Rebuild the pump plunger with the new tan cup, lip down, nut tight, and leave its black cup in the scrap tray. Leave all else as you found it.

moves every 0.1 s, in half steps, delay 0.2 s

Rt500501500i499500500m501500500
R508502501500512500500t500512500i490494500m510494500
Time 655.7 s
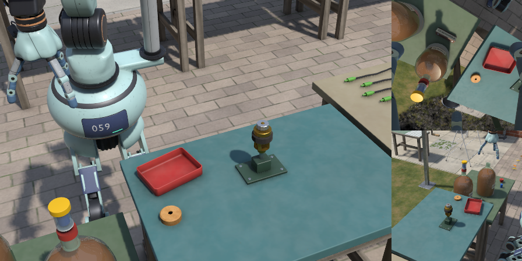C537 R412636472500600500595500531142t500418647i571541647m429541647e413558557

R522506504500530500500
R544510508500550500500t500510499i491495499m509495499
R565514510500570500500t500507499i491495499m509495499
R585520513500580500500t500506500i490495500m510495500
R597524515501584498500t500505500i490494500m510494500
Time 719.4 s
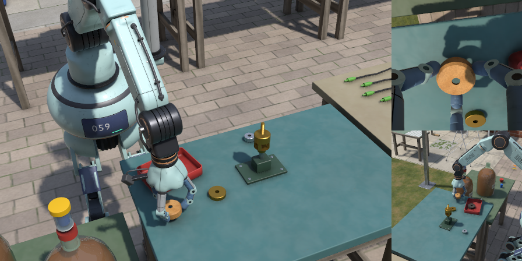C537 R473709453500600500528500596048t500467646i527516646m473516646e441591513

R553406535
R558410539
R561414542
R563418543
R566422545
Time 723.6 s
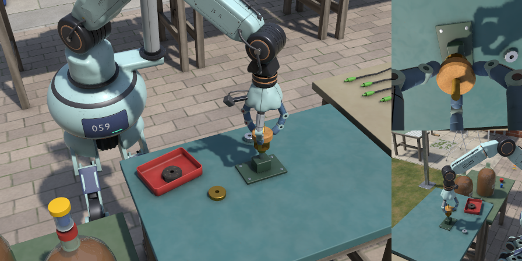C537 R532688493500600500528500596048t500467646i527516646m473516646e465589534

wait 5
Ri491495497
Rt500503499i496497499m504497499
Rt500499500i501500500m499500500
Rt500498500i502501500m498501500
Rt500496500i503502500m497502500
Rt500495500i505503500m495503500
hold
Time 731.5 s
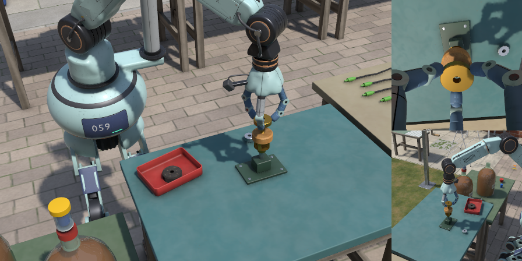C537 R532677493500600500528500596041t500472646i525514646m475514646e462585536

R500510500
R500508500
R500508500
R500510500
R500510500
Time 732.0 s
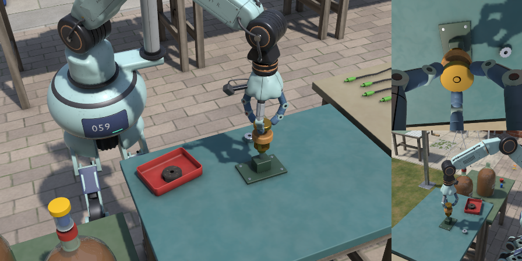C537 R532680493500600500528500596041t500472646i526513646m476514646e463586535

R500510500i487493495m511494496
R500510500
R500510500
R500510500
R498508499
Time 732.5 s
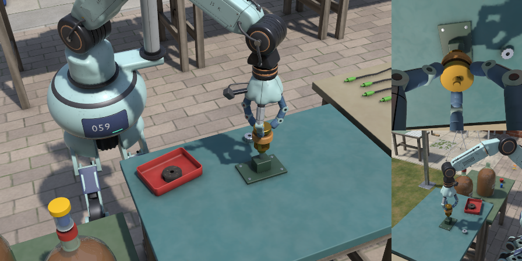C537 R532682493500600500528500596041t500472646i525514646m475514646e464587535

R498508499
R500508500
R500498500
R500498500
hold
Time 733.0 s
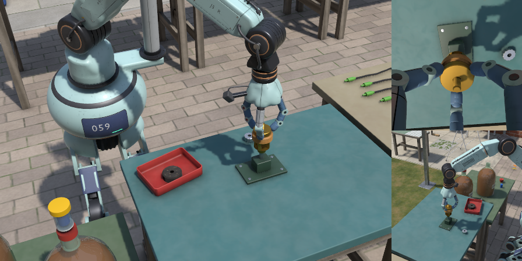C537 R532684493500600500528500596041t500472646i525514646m475514646e464587535

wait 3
R500500500t500506498i491494496m508495497
Rt500502499i497498499m502499499
Rt500499500i501501500m499501500
Rt500497500i503502500m497502500
Rt500495500i505503500m496503500
Rt500495500m496503500
hold
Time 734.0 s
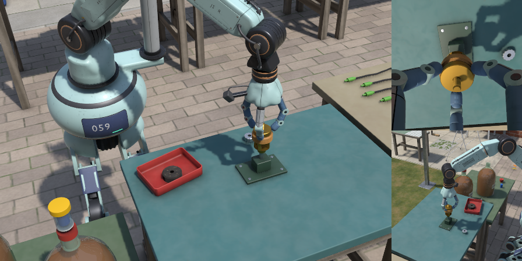C537 R532684493500600500528500596046t500469646i527515646m473515646e464587535

hold
R500498500
R500484500
R499468502
R500452504i500501500
R500444511t500504500i496498500m503498500
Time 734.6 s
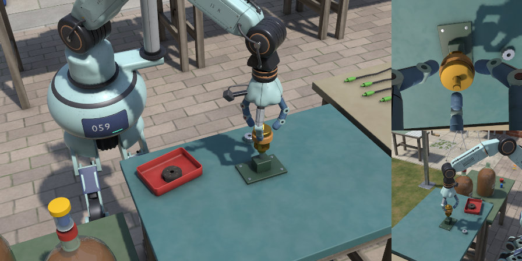C537 R532683493500600500528500596055t500465646i531517646m469518646e464587535

R496456528
R492476548t500501500i499500500m501500500
R490504571t500503499i496498499m504498499
R487530585t500499500i501500500m499501500
R489554586t500503499i495497499m504497499
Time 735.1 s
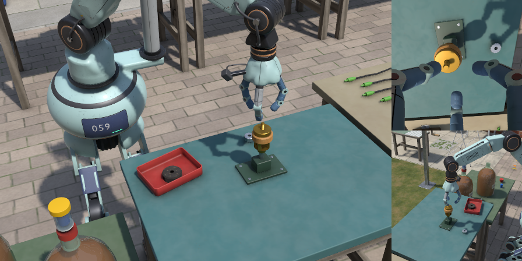C537 R531672499500600500528500596049t500468646i528516646m472516646e460581540

R489572579t500507498i491494497m509495497
R491584569t500510498i487493496m513493496
R492590555t500497501i503502501m498501501
R494590538t500494502i508505503m493504503
R497584525t500494502
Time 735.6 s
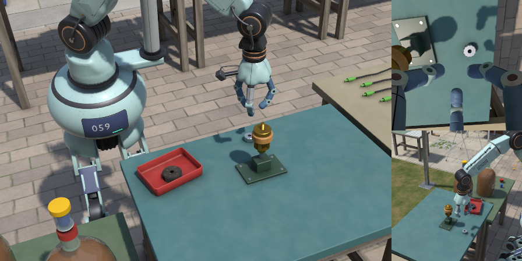C537 R528687520500600500528500596030t500475644i519511643m480511643e460577546

R498562512
R499540504
R500518500
hold
R500500500
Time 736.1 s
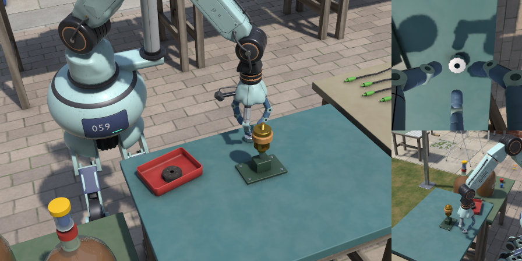C537 R527706526500600500528500596045t500469646i526515646m474515646e467584545

hold
R500502500
R500508500
R500518500
R500532500
R499538502
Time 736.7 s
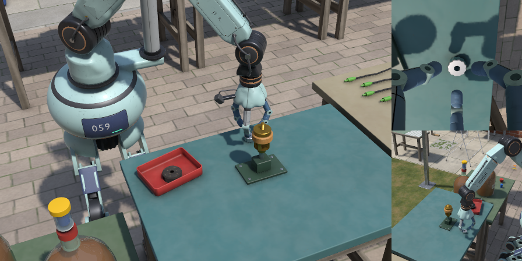C537 R527708526500600500528500596046t500469646i527515646m474515646e468584545

R502534501
R500522500
R500512500
hold
R500500500
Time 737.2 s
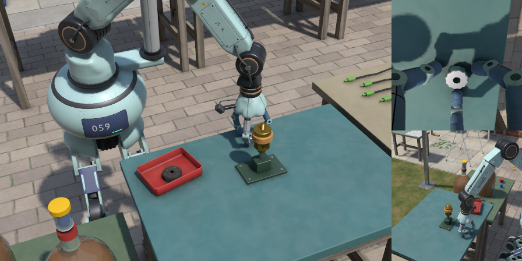C537 R527716526500600500528500596046t500469646i527515646m474515646e471589543

Rt500507500i494497500m505497500
Rt500512500i490494500m510494500
Rt500504500i498498500m502499500
Rt500504499i494496498m506497498
Rt500508497i489494496m511494496
Rt500512496i485492494m515491494
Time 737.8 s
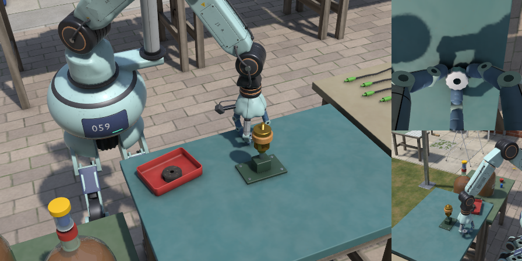C537 R527716526500600500528500596031t500477646i521512646m479512646e472589543

Rt500508497i489494496m511494496
Rt500508497i489494495m510494495
hold
hold
R500486500t500509496i488494494m511493495
R500470500500498500500
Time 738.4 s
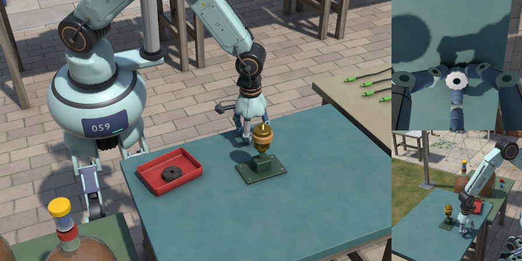C537 R527716526500600500528500596026t500479646i518510646m482511646e472589543

R501448498500486500500i487494494
R500430494500474500500m512493494
R503414482500460500500
R504406472500450500500
R506410462500448500500
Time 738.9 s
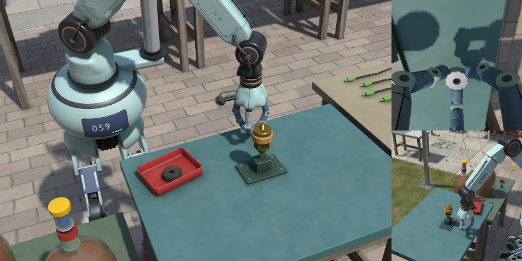C537 R527706525500600500518500598026t500479646i518510646m482511646e467584545

R509414448500446500500
R510426435501446503500
R511434425499444502500
R512450419500446500500
R512460419500448500500
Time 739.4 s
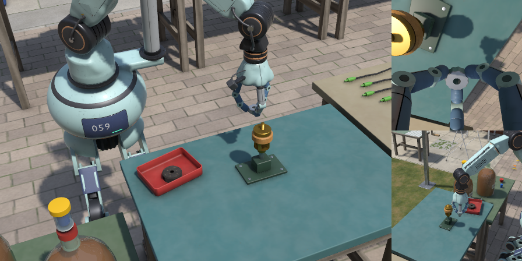C537 R529682513500600500470500595026t500479646i518510646m482511646e459578544

R509478431500456500500
R507492447498466499500
R505506470498482499500
R502514488
R501512498
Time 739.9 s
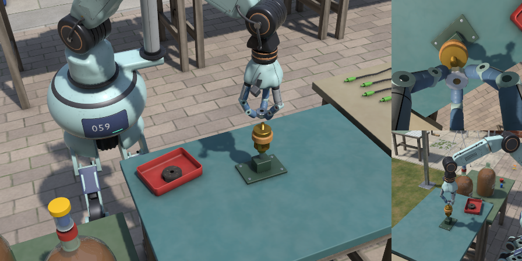C537 R532673494500600500432500574026t500479646i518510646m482511646e461583537

hold
hold
hold
R500502500
R500506500
R498510499
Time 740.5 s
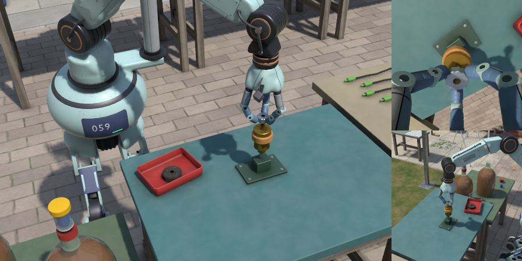C537 R532675493500600500431500572026t500479646i518510646m482511646e462585536

R498510499
R500510500
R500508500
R500508500
R500510500
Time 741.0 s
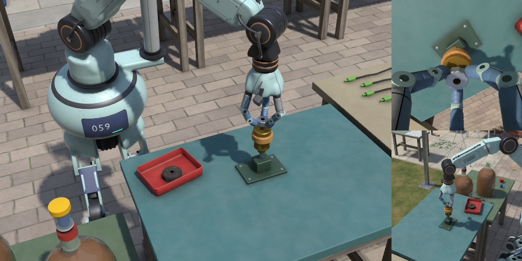C537 R532678493500600500431500572026t500479646i518510646m482511646e463585536

R500510500
R500510500
hold
R500498500
hold
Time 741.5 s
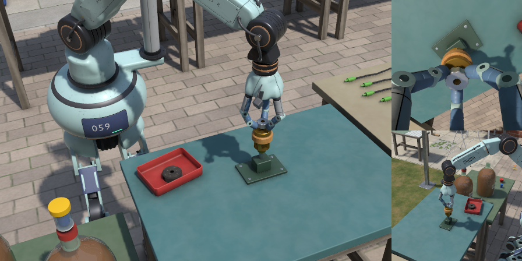C537 R532679493500600500431500572025t500479646i518510646m482511645e463586535

hold
R500500500
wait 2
R500500500500548500500t500510496i485492493m514491493
R500500500500598500500t500512495i483490491m516489491
R500500500500620500500t500513494i482491490
R500502500500620500500
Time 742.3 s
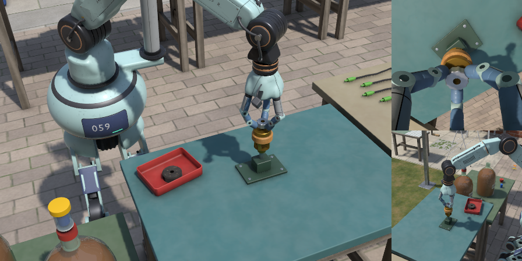C537 R532679493500600500441500580025t500479646i518510646m483511646e463586536

R500502500500618500500
R500500500500620500500
R500500500500620500500
R500502500500618500500
R500502500500620500500
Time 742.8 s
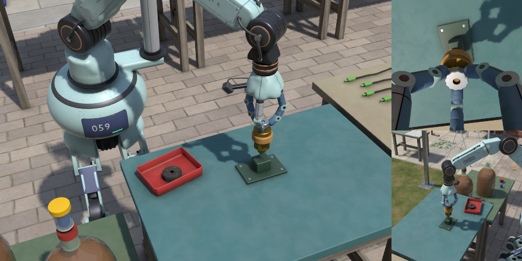C537 R532679493500600500546500589025t500479646i518509646m483510645e463586536

R500500500502620501500
R500502500502620501500
R500502500500622500500
R500500500500620500500
R500502500500618500500
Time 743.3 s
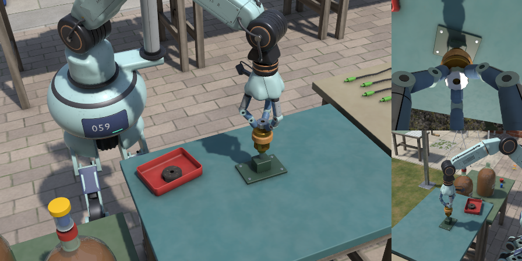C537 R532679493500600500600500499025t500479646i518509645m483510645e463586535

R500502500500622500500
R500502500500620500500
R500502500500618500500
R500502500500618500500
R500502500500618500500i482492491m516488490
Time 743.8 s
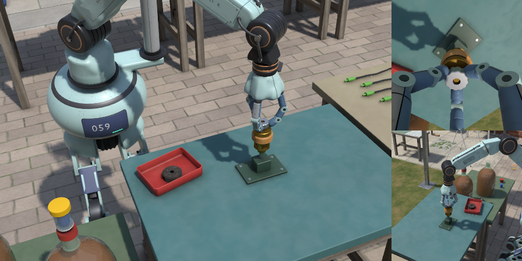C537 R532680493500600500542500409025t500479646i518509645m483510645e463586535

R500502500500620500500
R500502500500620500500
R500502500500620500500
R500502500500618500500
R500502500500620500500t500510496i486494494m512491494
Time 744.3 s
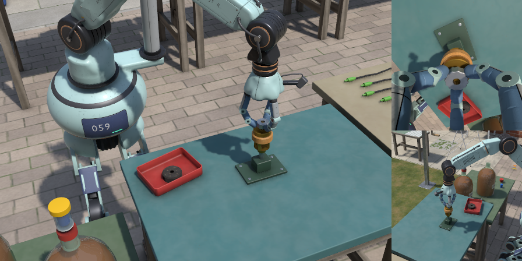C537 R532680493500600500437500422025t500479646i518510645m483510645e463586535

R500502500499618502500t500503499i495498498m504497498
R500502500499602502500t500499500i501500500m499500500
R502502501500522500500t500497500i503502500m497501500
R502500501500430500500t500497500m497501500
R500500500500388500500
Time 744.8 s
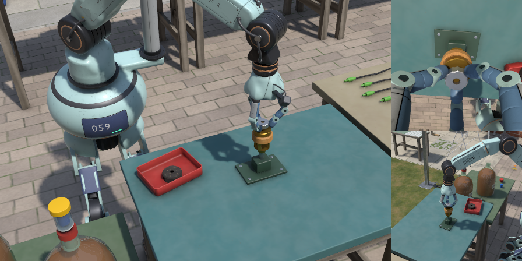C537 R532680493500600500402500517027t500478646i519510646m482511646e463586535

R500500500500380500500
R500500500500380500500t500499500i501501500m499501500
R500500500500380500500t500498501i502502501m498502501
R500500500500382500500
R500500500500382500500t500499500
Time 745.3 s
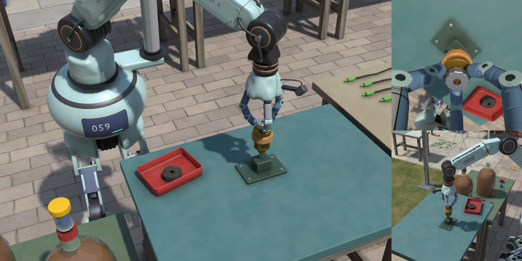C537 R532680493500600500425500434033t500475646i521512646m479512646e463586535

R500500500502380501500
R500500500502378501500
R500500500501380498500
R500500500501382498500
R500500500500382500500
